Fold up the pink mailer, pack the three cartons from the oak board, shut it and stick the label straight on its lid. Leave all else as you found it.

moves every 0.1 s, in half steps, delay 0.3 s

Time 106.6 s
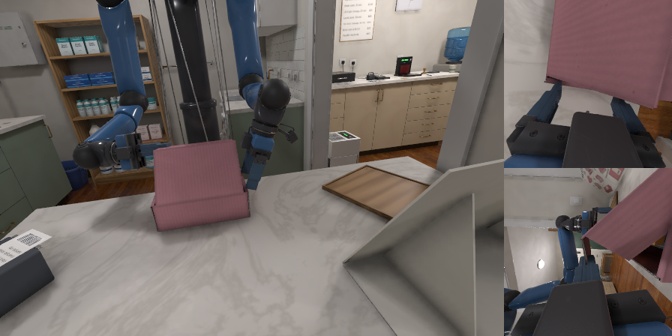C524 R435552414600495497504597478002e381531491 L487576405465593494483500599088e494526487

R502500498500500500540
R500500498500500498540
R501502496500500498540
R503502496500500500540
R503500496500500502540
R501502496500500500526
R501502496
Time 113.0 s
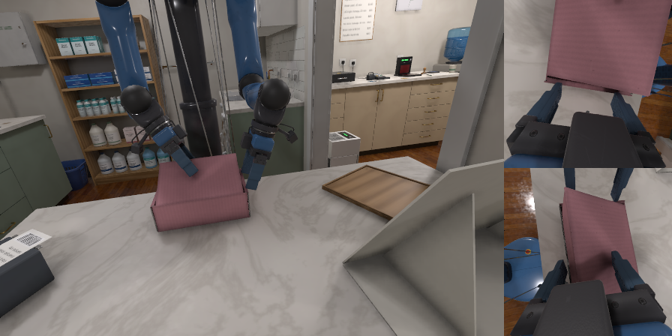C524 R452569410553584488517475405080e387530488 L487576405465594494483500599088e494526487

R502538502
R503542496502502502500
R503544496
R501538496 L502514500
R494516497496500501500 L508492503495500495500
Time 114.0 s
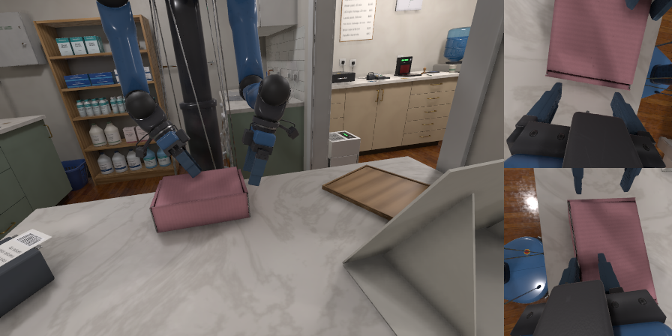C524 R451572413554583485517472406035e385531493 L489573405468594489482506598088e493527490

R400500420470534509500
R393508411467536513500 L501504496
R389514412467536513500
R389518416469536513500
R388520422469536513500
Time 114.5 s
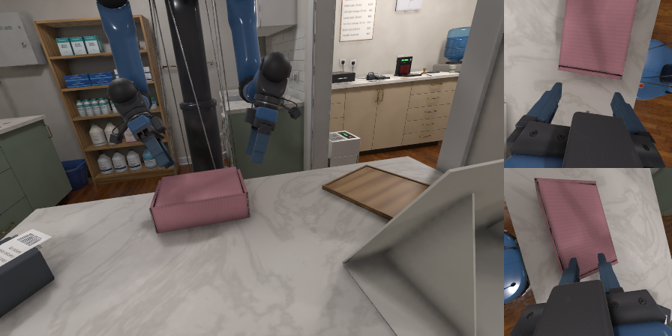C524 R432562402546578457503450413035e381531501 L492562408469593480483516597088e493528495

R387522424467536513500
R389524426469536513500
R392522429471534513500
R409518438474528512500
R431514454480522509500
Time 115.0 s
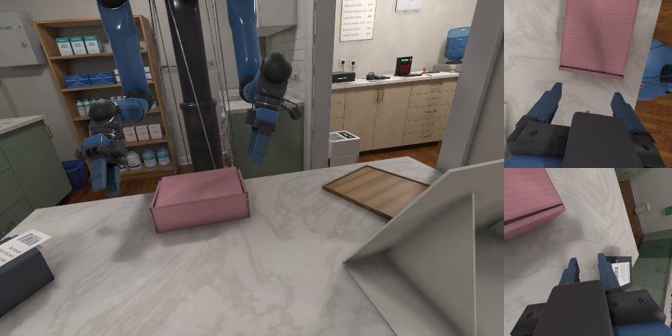C524 R398567376514562423483424437035e382531500 L492562407469593480483515597088e493528494

R462506475489512504500
R487502494
hold
hold
hold
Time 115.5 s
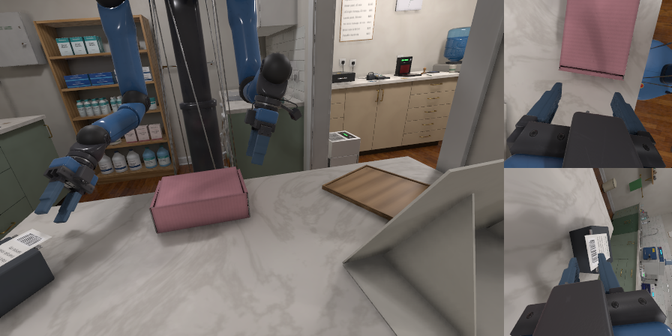C524 R380571364494548412479414454035e382531495 L492562407469593480483515597088e493528494

hold
R498500500500502500500
R498498502
hold
R500500502
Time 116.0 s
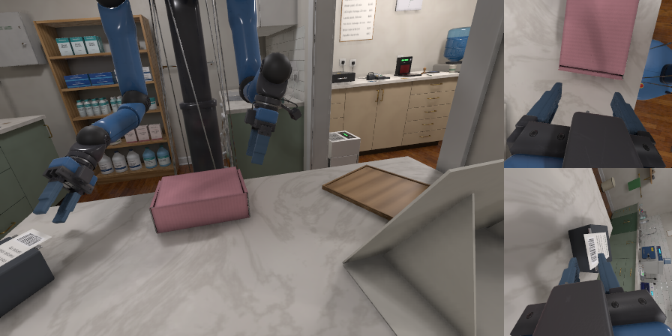C524 R380571364494548412479414454035e382531495 L492562407469593480483515597088e493528494

hold
hold
R497506479
R495512457
R494512450500498500500
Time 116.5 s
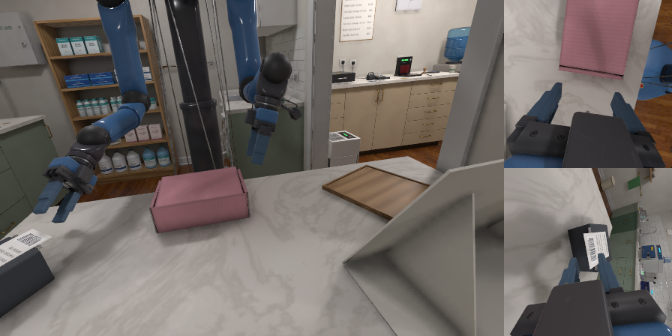C524 R380571364493548412478414455035e382531495 L492562407469593480483515597088e493528494

R495512459
R498506477
R499502494
hold
hold
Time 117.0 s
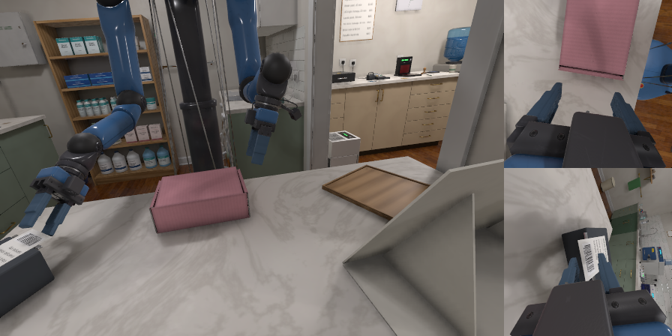C524 R379574354494548412479413455035e382530484 L492562407469593480483515597088e493528494

hold
hold
R500500500500500500465
hold
hold
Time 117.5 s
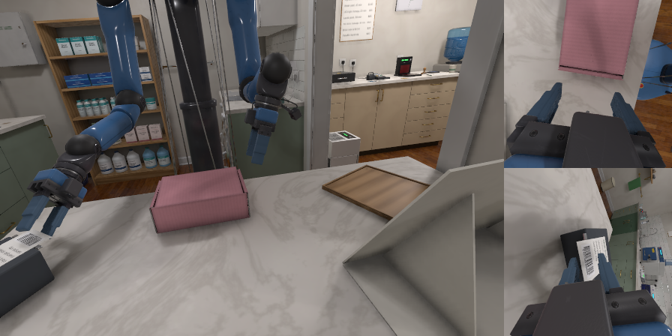C524 R378574354494548412479413455035e382530484 L492562407469593480483515597088e493528495

hold
hold
hold
hold
hold
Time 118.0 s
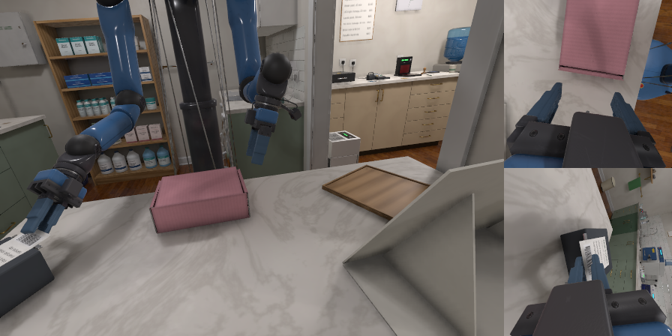C524 R378574354494548412479413454008e382530484 L492562407469593480483515597088e493528494

hold
hold
hold
hold
R502504502
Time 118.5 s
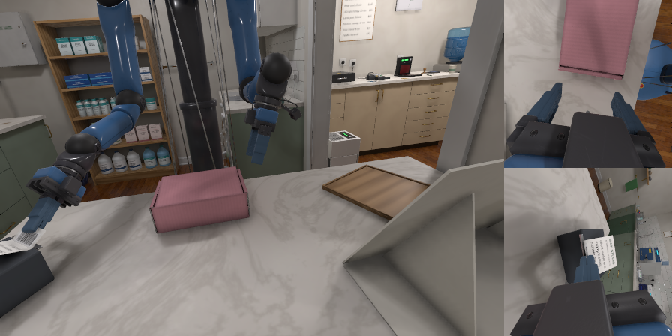C524 R378572353493546411480412457000e382530484 L492562407469593480483515597088e493528494

R502486502
R502464502
R502450502
R503448507
R504448511
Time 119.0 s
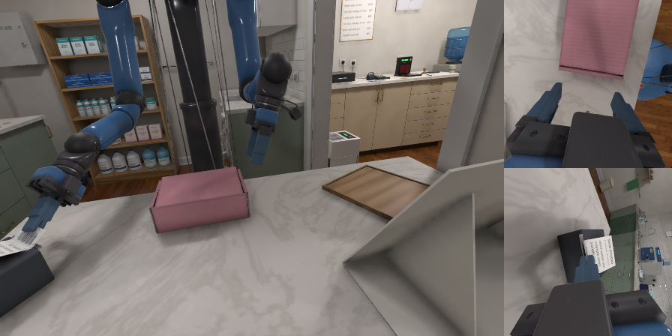C524 R378571354494547412479413455000e382530484 L492562407469593480483515597088e493528495

R506450513
R506454513
R504466511
hold
hold
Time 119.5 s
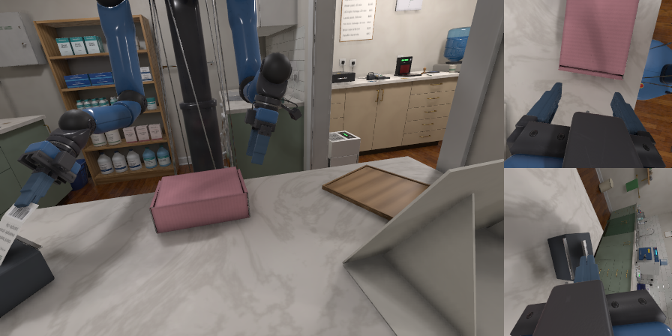C524 R380556356494548412479413455000e382531488 L492562407469593480483515597088e493528494

R500500500
hold
hold
hold
R500498500
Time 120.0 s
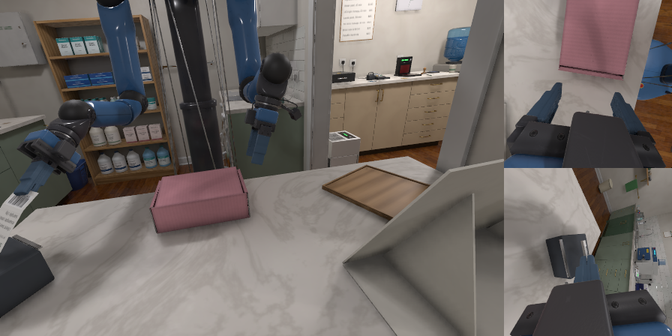C524 R380553357494548412479414454000e382531488 L492562407469593480483515597088e493528494

hold
hold
hold
R524494516498494500500 L493500493512462502460
R549490533496488499500 L486502485524426504460
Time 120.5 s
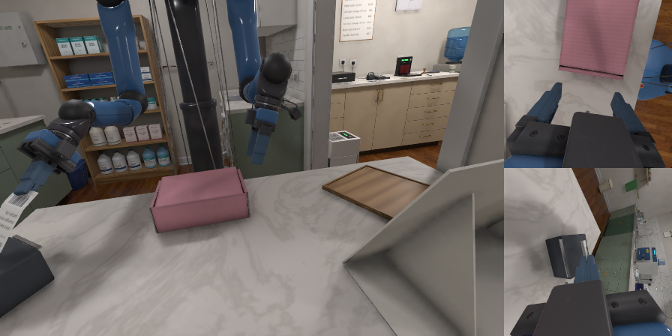C524 R380553357494548412479413454000e382531488 L492562407469593480483515597088e493528494

R566490544496484501500 L483502483526414504460
R573490547494482501500 L483500483524412504500
R575492547494480501500 L482500485521412506460
R577496548494480501500 L482502485519410505460
R577498548494480501500 L483502483517410505465
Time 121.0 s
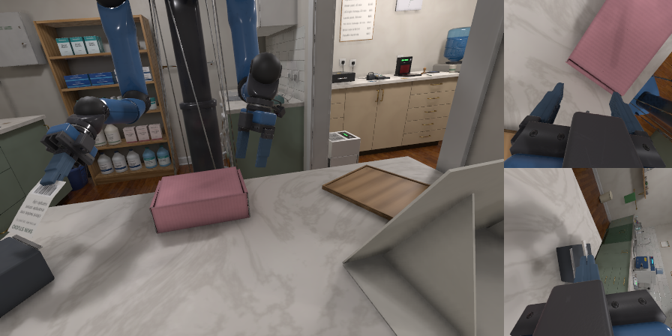C524 R391551365502545411484412455000e382531495 L489563404477596481435500576076e492528492

R577500548494480499500 L483502483515410505500
R577504550494478499500 L484502485512410502500
R577506550494478501500 L485500483510410502500
R575506549496480501500 L483500483508410503500
R575508549496480499500 L482500485506408503500
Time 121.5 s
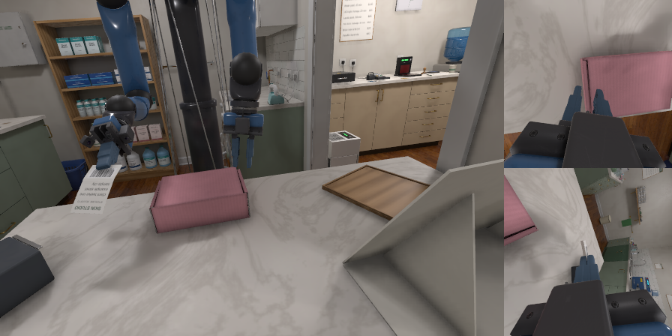C524 R415550379521539410493409459000e379531508 L484564399491598483401489489019e488526487

R576510552494480499500 L484502485504408503500
R574514553494480501500 L485502483502408502500
R572516553496480501500 L483500483498408500500
R569516550496482499500 L482500485496410499500
R561516547496484499500 L482500485494410501500
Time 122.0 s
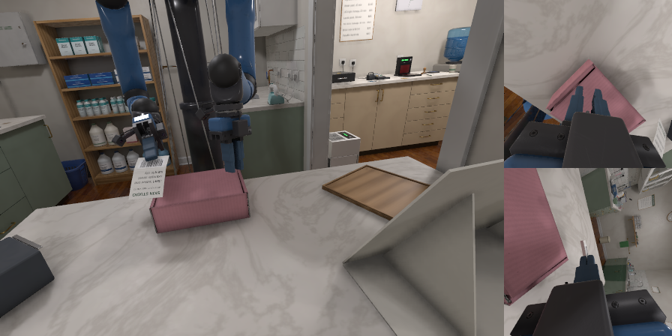C524 R434552392535536413501407462000e375530513 L480564395502599485439489422019e485524482

R549514537496486499500 L484500485494416501500
R527508521 L491500490496448501500
L498500498498482500500
hold
hold
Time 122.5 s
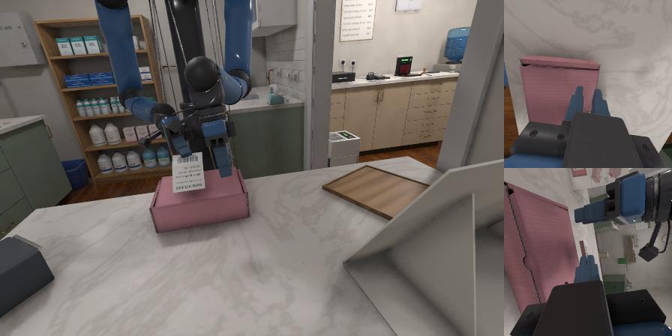C524 R450556404547532418506406467000e370530513 L475564390513598488517485403019e481520475

hold
R500500500
hold
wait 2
R498514502 L500498502
R495530505
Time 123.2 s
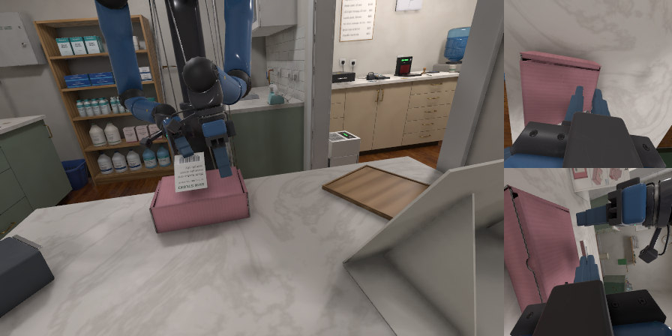C524 R450556405548532418506406467000e370530513 L475564390514598488519485403019e480521475

R496536510
R498534512 L494500499
R498534512 L472506499504500501500
R498534512 L445512499510500502500
R498534510 L427516498514500502500
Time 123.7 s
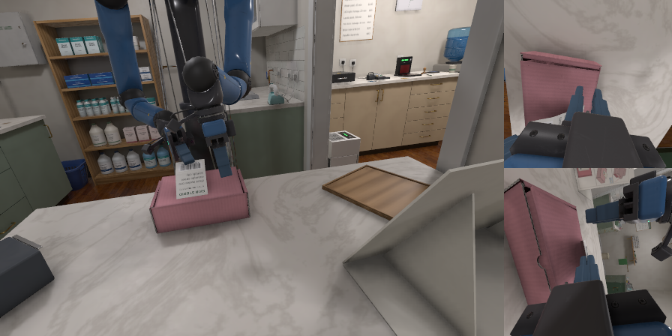C524 R449563406548532418506406467000e370529513 L475564391514598488519485403019e480521476

R499532508 L419518498516500503500
R499520504 L431516498511500504500
L452512498508500503500
L476518500
L494528501
